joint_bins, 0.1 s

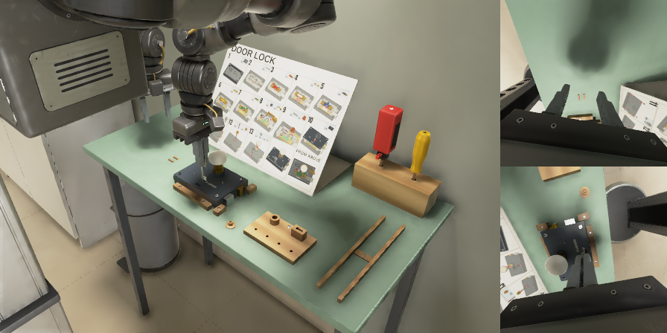R joints 76 -3 -116 105 -69 -19 107, 346 -16 114, 0 0 -100, -100 -1 0, 2. L joints 78 35 -115 110 -62 -20 53, 414 245 112, 0 -1 -100, 94 -33 0, 51. Torso joints 922. Base. Camera -173 -649 659, 60 56 -57, 68 -74 0

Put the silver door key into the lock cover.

126 124 128 122 128 129 127 0 128 128 128 128 128 128 128 119 128 128 128 128
